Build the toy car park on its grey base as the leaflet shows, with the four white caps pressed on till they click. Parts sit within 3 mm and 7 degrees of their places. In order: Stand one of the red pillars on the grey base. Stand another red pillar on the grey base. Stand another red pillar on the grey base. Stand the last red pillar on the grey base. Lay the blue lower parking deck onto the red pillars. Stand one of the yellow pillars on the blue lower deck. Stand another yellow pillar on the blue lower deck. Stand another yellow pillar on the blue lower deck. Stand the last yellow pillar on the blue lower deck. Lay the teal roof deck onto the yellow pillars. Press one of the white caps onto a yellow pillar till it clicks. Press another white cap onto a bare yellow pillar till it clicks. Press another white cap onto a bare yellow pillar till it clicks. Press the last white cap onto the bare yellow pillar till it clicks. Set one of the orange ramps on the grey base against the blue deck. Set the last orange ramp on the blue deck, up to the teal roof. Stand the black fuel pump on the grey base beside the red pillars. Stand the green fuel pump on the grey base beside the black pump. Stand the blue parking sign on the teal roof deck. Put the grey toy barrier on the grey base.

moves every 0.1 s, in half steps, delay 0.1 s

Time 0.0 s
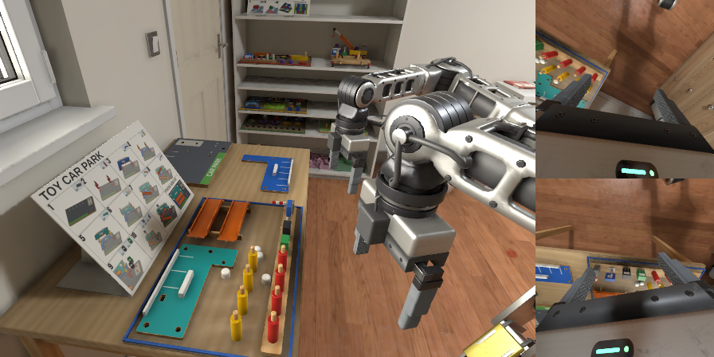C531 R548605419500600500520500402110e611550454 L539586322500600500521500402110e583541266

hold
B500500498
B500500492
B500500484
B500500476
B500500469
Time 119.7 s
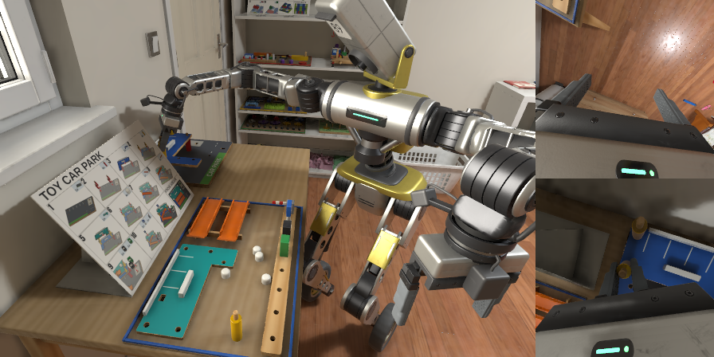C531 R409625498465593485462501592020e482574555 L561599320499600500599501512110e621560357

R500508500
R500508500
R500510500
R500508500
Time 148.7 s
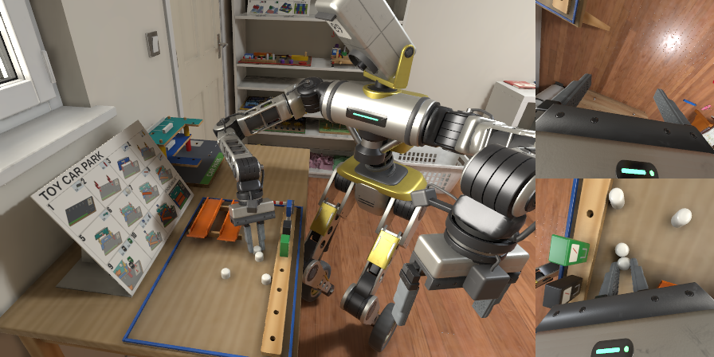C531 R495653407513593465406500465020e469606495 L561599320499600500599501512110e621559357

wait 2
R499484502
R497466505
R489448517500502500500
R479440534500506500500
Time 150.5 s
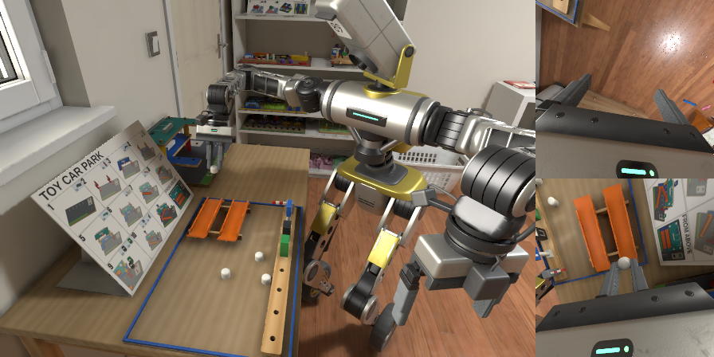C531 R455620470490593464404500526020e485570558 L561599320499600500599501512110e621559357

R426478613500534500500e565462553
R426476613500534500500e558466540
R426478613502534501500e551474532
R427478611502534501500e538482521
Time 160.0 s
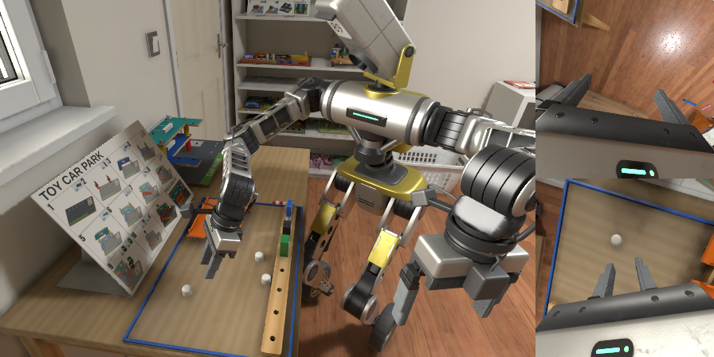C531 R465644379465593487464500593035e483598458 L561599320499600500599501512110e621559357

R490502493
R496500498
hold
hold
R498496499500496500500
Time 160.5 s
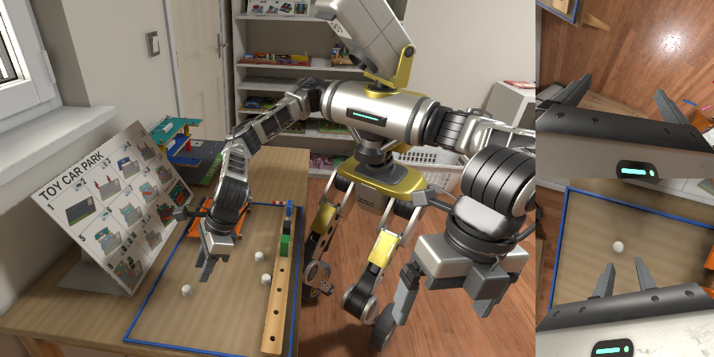C531 R464644378465593487465500594035e483598457 L561599320499600500599501512110e621559357

R496490496500490500500
R492488494500486500500
R489494495500484500500
R486500493500480500500
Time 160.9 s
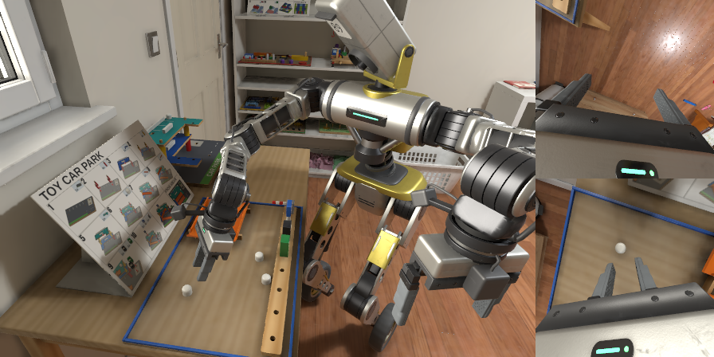C531 R462643377466593485458500591035e482597458 L561599320499600500599501512110e621559357

R483504489500474500500
R482506487500468500500
R482506487498468499500
R483506489498474499500
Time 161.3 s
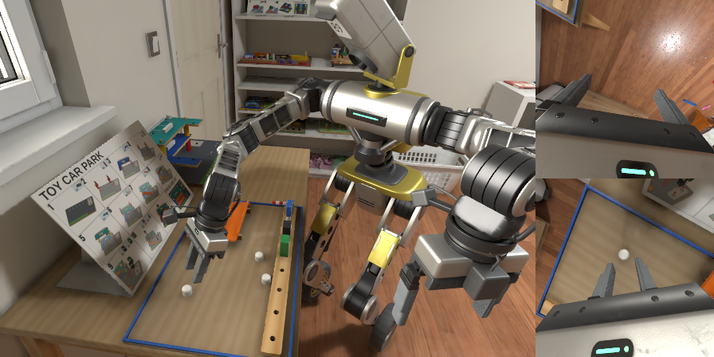C531 R459643375470593478440500580035e481596459 L561599320499600500599501512110e621559357

R486506493500482500500
R491504496
hold
hold
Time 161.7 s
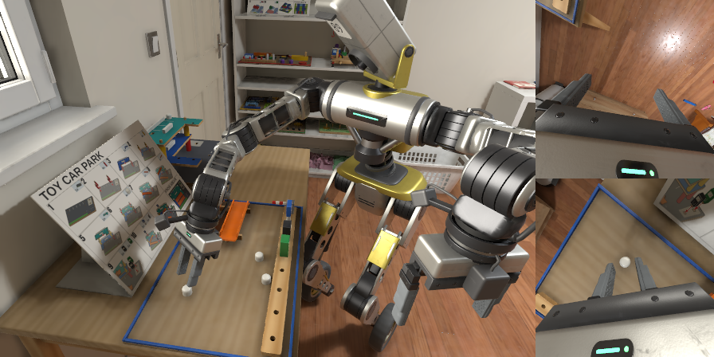C531 R456644373473593475432500573035e481596459 L561599320499600500599501512110e621559357

hold
R500510500
R501520498
R503532499
R502536501
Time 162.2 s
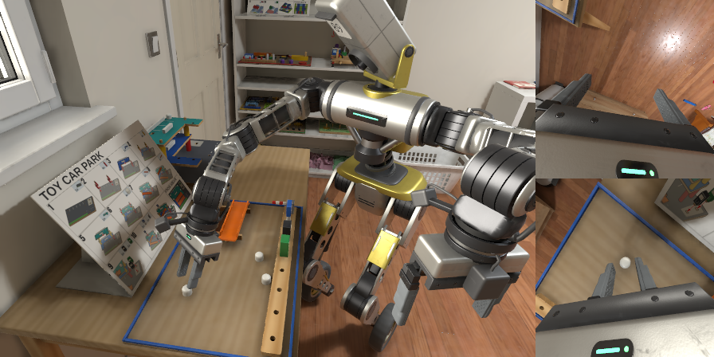C531 R456647373472593475432500574035e482598458 L561599320499600500599501512110e621559357

R500534500
R500524500
hold
hold
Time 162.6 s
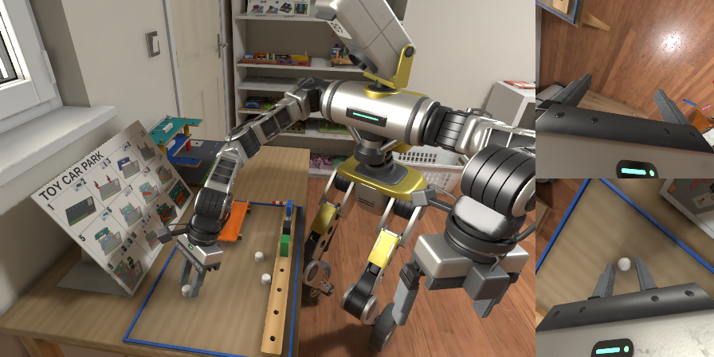C531 R457653373472593475432500574035e483600458 L561599320499600500599501512110e621559357

hold
R500500500500500500464
hold
hold
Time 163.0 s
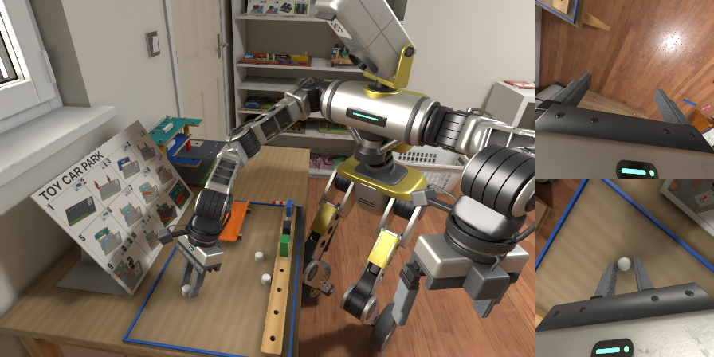C531 R457653373472593475432500574020e483600458 L561599320499600500599501512110e621559357

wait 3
R498488504
R496476512
R490468533500502500500
R484466555500504500500
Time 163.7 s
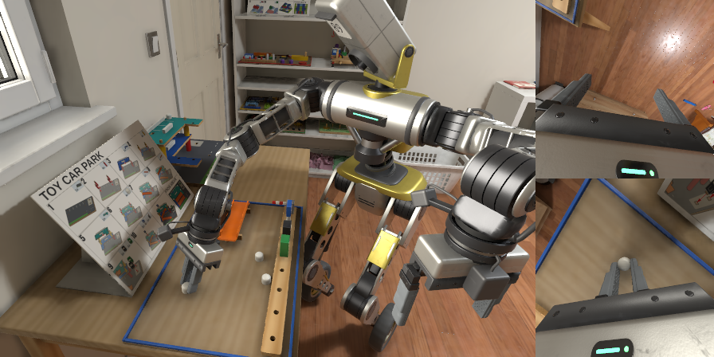C531 R456650375472593475432500574020e480599462 L561599320499600500599501512110e621559357

R477464578500510500500
R472462596500516500500
R468460609501522498500
R464460616501526498500
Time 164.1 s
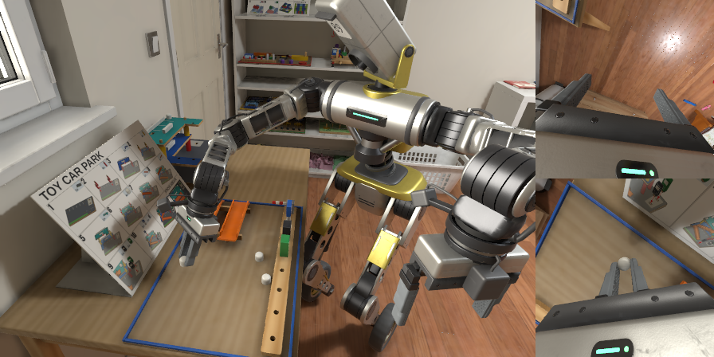C531 R451642393470592477439500579020e470599480 L561599320499600500599501512110e621559357

R465460619501528498500
R465460619501528498500
R465460619501528498500
R464462621502528501500
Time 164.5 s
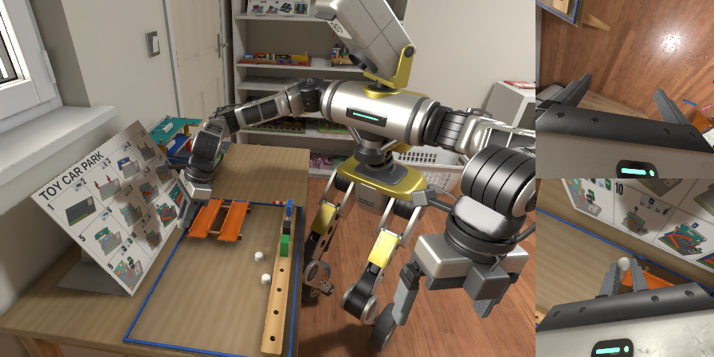C531 R445633418466593483456501590020e465596501 L561599320499600500599501512110e621559357

R464462621502528501500
R464460618501528498500
R462460617501528498500
R461462619501528498500
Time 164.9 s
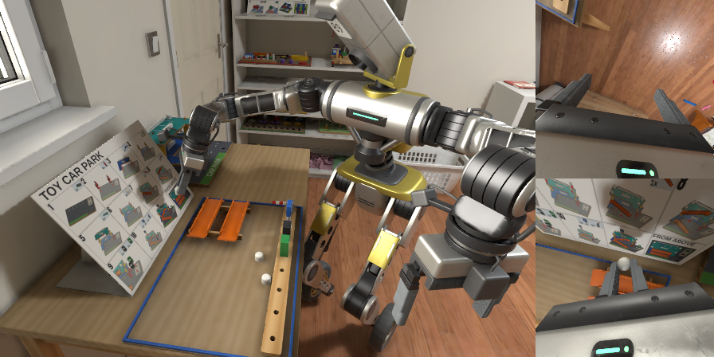C531 R438625443464593490475500597020e465590521 L561599320499600500599501512110e621559357

R459462618500528500500
R455462616500528500500
R453462613502528501500
R448464613503528499500
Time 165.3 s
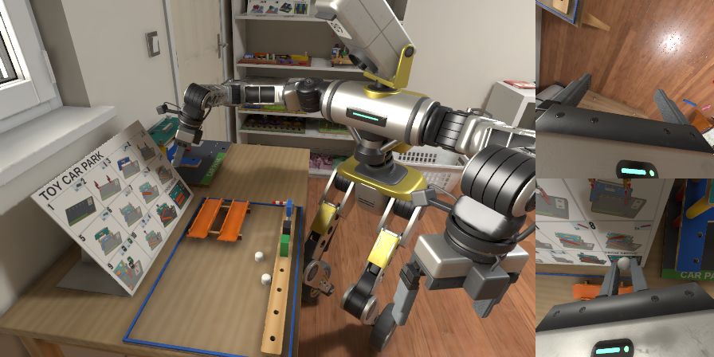C531 R429617469462593498495501600020e471582539 L561599320499600500599501512110e621559357

R443466606500528500500
R438470597500526500500
R437478578502522501500
R433486558502520501500
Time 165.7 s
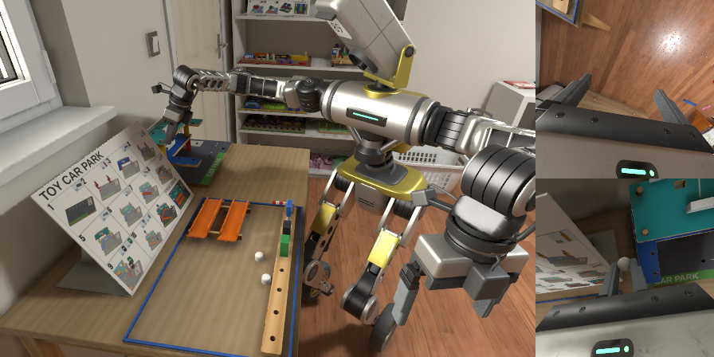C531 R416609492463593506517500599020e475578547 L561599320499600500599501512110e621559357

R425492539500516500500
R420498525500512500500
R424506518501508503500
R433512514501504503500
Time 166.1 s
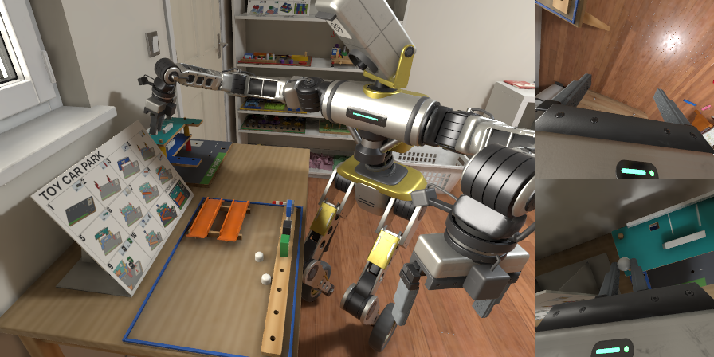C531 R400609500465593510526500597020e471580540 L561599320499600500599501512110e621559357

R454516508
R476518504
R491512500
hold
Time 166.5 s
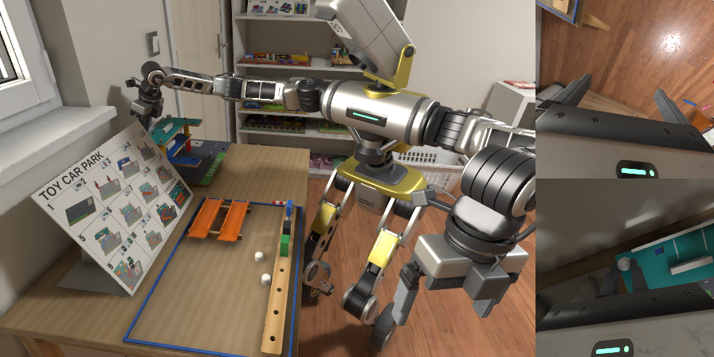C531 R394612501464593510527500596020e469582537 L561599320499600500599501512110e621559357

hold
hold
hold
R500500500500502500500
R500502500
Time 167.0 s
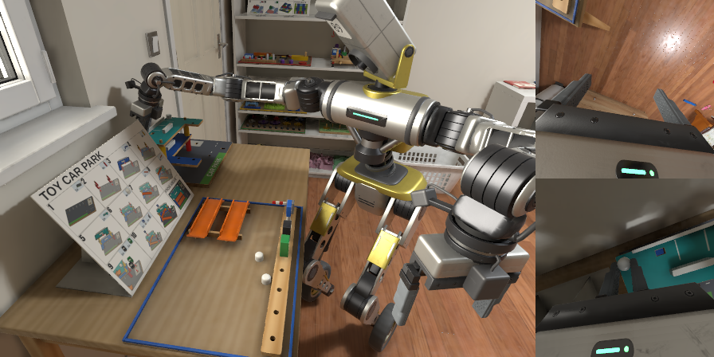C531 R394612501464593510527500596020e469582537 L561599320499600500599501512110e621559357

R500506500500500500500
R501510498
R500510500
R500510500
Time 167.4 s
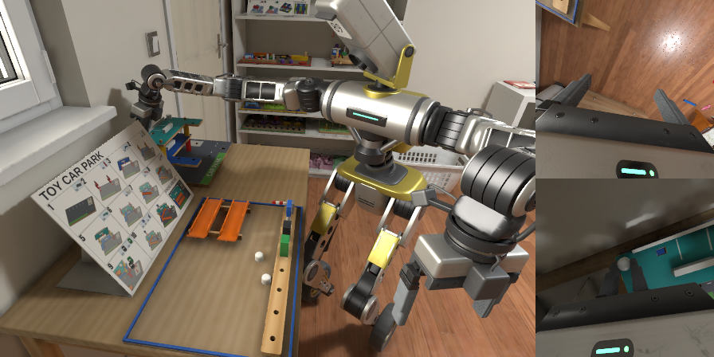C531 R394614501464593510527500596020e470582537 L561599320499600500599501512110e621559357

R500512500
R500512500
R500512500
R500508500
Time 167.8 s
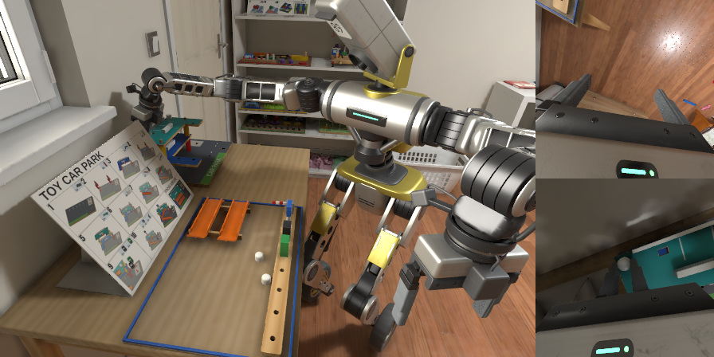C531 R394616501464593510527500596020e470582537 L561599320499600500599501512110e621559357

R500506500
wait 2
R499512502
R499520502500500500500
R499526502
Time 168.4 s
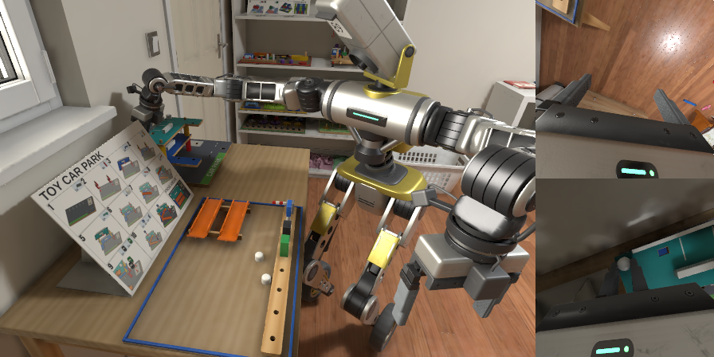C531 R394616501463592510527501596020e470582538 L561599320499600500599501512110e621559357

R499532502
R499534502
hold
hold
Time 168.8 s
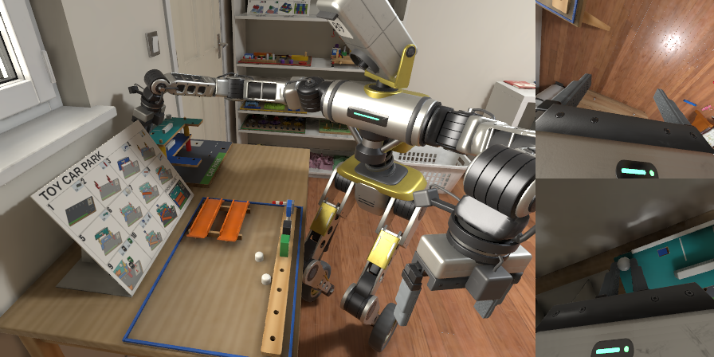C531 R394617501460591510527502596020e471582539 L562599320499600500599501512110e621559357

R500516500500500496500
R500502500500500500510
R498500499500500500509
hold
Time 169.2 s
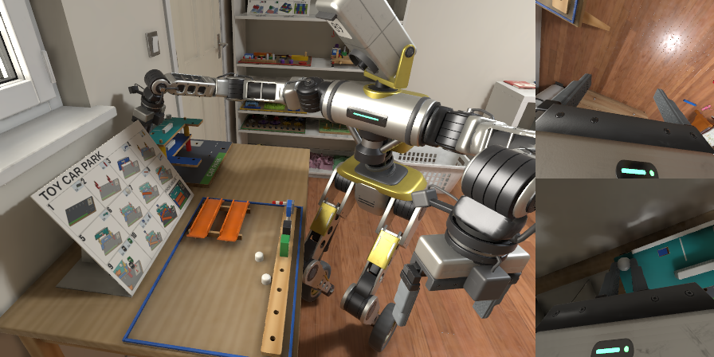C531 R394617501460591510527502596030e471582539 L561599320500600500599500512110e621559357

hold
R500496500
R502486501
R505474498
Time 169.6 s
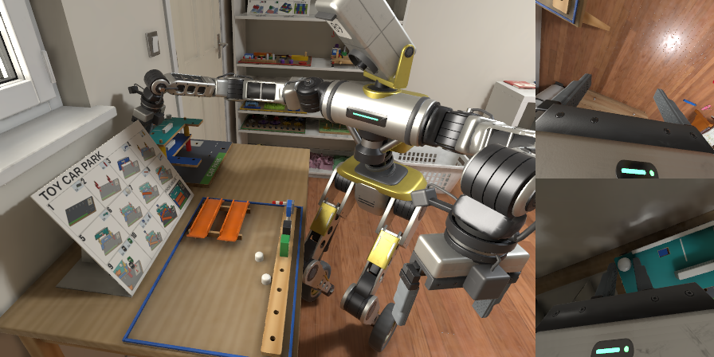C531 R393616501460591510527502596029e471582539 L561599320499600500599501512110e621559357

R521472493
R542480487
R568486480501496498500
R589490473499492497500
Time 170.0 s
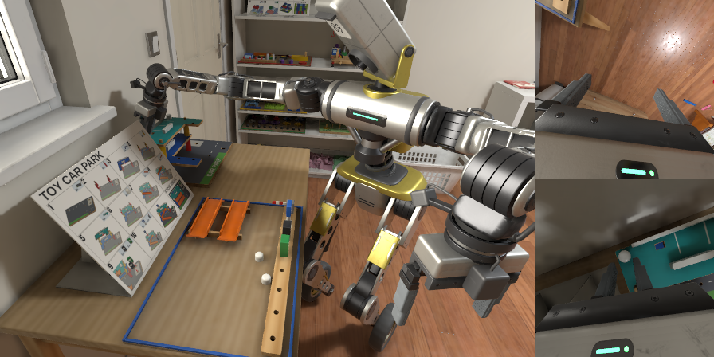C531 R402611498460591509526501597029e473580543 L561599320499600500599501512110e621559357

R606496466498486495500
R614500463498482495500
R611506457499480493500
R605512450499482493500
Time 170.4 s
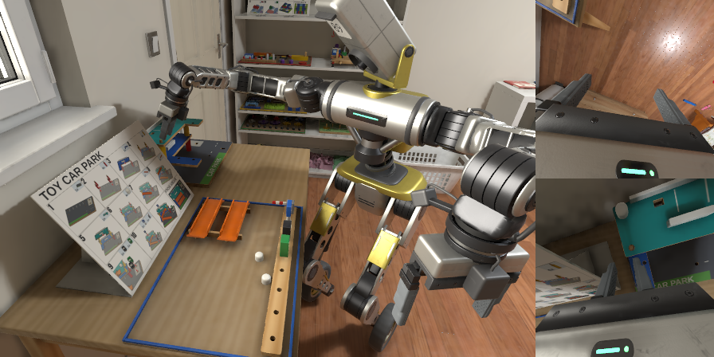C531 R422610491461592505516502599029e478576550 L561599320499600500599500512110e621559357

R602520435501480494500
R601526423501478494506
R597530412500478491500
R594534406500478491500e461538429
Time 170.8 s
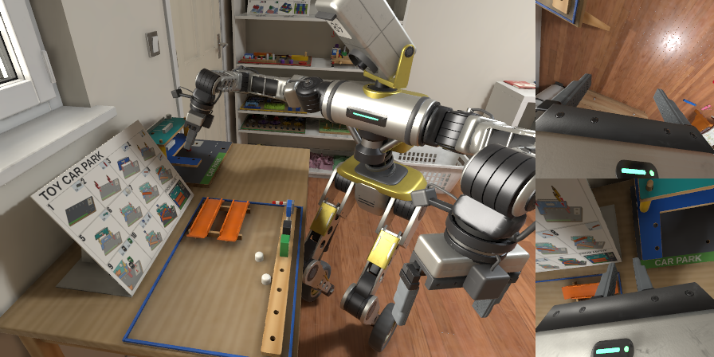C531 R446615474466594499500501600035e474580544 L561599320499600500599500512110e621559357

R589538401502478492500
R585538401501478494500
R581540400501476494500
R579542396501476494500e480532392
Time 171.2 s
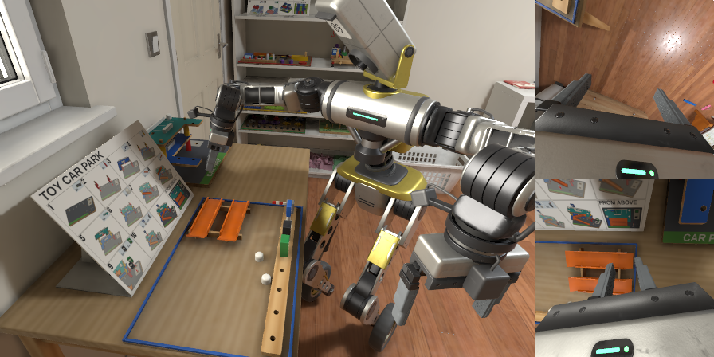C531 R461622455470595495485500599035e466590524 L561599320500600500599500512110e621559357

R577542395502478492500e485512390
R574542396501478494500e496508386
R572544395501478494500
R569544393501478494500
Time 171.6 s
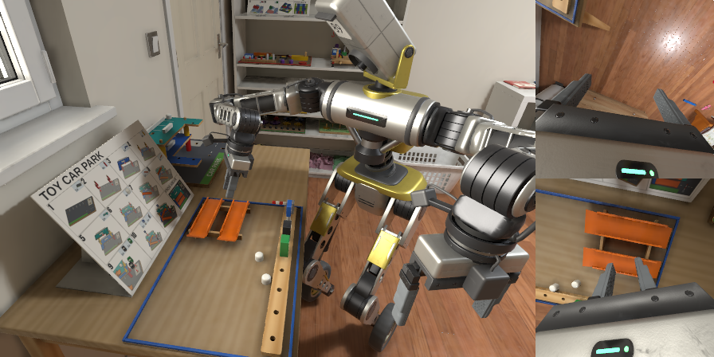C531 R477631433476597492469500595035e464594499 L561599320500600500599500512110e621559357

R568544395503478495500
R564542398502482496500
R555536411500488496500
R545530428499492497500
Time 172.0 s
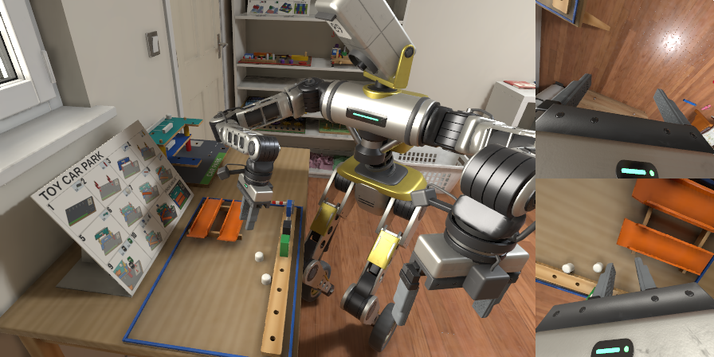C531 R491640410480598491456499590035e471599477 L561599320499600500599501512110e621559357

R532522449
R521514466
R509506482
R503502495
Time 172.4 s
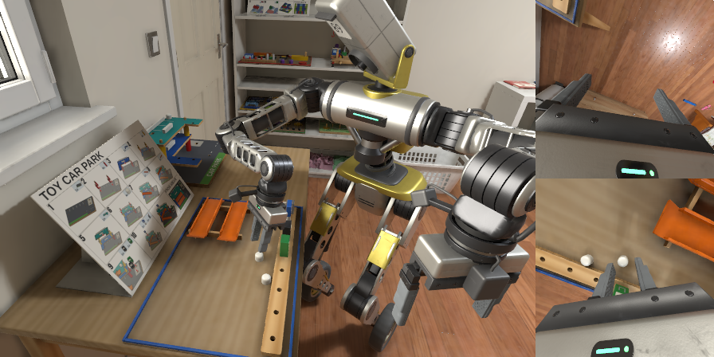C531 R497645400481598490454500589035e475600469 L561599320499600500599501512110e621559357

hold
hold
R497510501
R497520501
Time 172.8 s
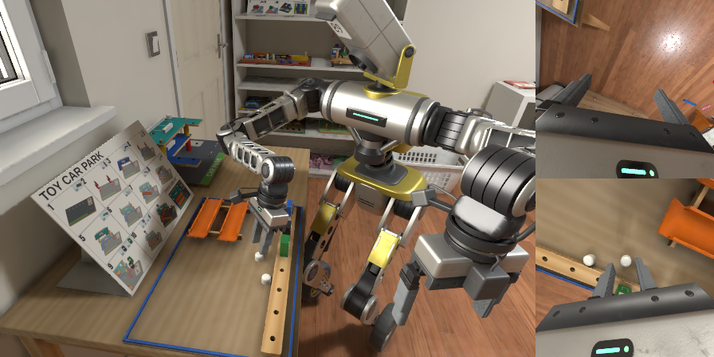C531 R496646400481598490454500589035e475601470 L561599320499600500599501512110e621559357

R499532502
R500536500
R500532500
R500522500500498500500
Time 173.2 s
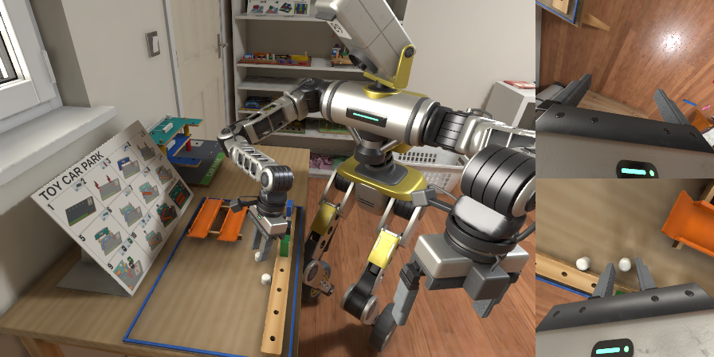C531 R496652400481598490454500589035e476603471 L561599320499600500599501512110e621559357

R500514500
hold
R500500500
R500498500500500500465
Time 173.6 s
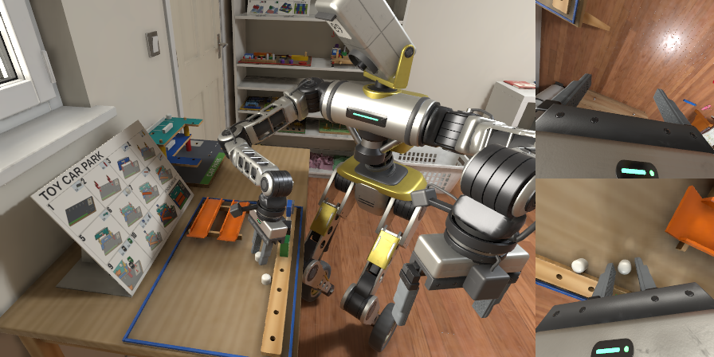C531 R496654400481598490453500588035e476604471 L561599320499600500599501512110e621559357

hold
hold
hold
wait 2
R496486503
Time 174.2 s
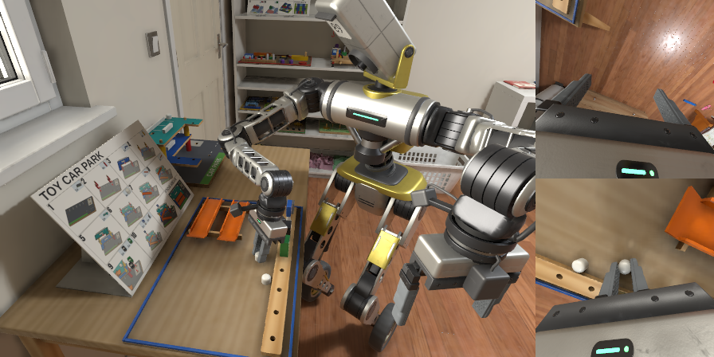C531 R496654400481598490453500588020e476604471 L561599320499600500599501512110e621559357

R492470507
R481460520500502500500
R467458535500504500500
R447454556500510500500
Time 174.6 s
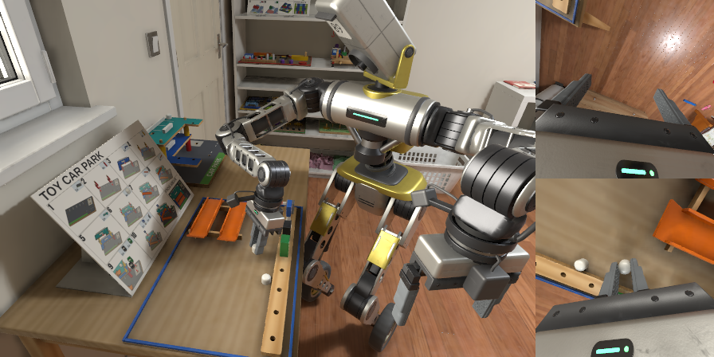C531 R491645406481598490455500589020e473601475 L561599320499600500599501512110e621559357

R433452572500514500500
R423454582500520500500
R419456587503522499500
R417460590503524499500
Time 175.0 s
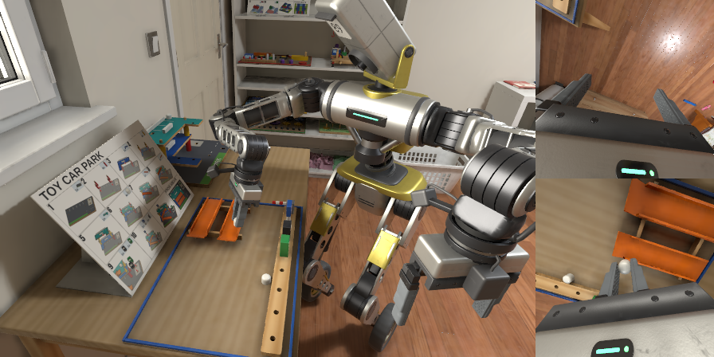C531 R477636422480598493466500594020e465596493 L561599320499600500599501512110e621559357

R417462590500524500500
R416464592500524500500
R414466591502524501500
R414468591502524501500
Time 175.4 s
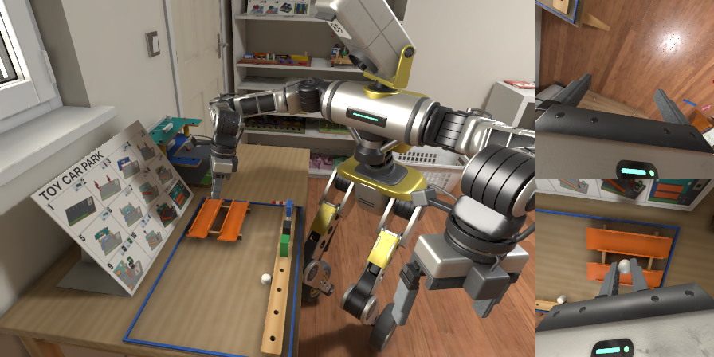C531 R460628442479598496484500599020e464590514 L561599320499600500599501512110e621559357

R414468591500524500500
R414468591500522500500
R416468592502522501500
R416470592502524501500
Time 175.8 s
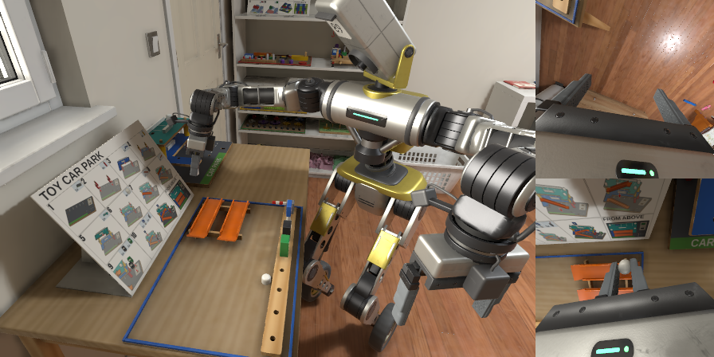C531 R440621464479598501503500600020e467584531 L561599320499600500599501512110e621559357

R414470591500524500500
R414470591500524500500
R417470590502524501500
R421474588501520503500
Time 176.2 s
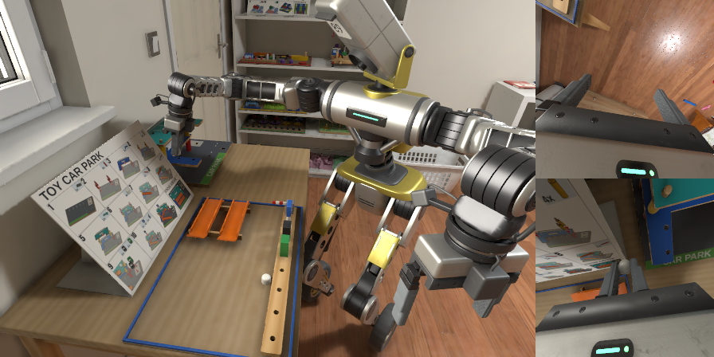C531 R425615482480598504518500598020e471580540 L561599320499600500599501512110e621559357

R427478580499514502500
R438484565500510500500
R453490550
R469500531502502501500
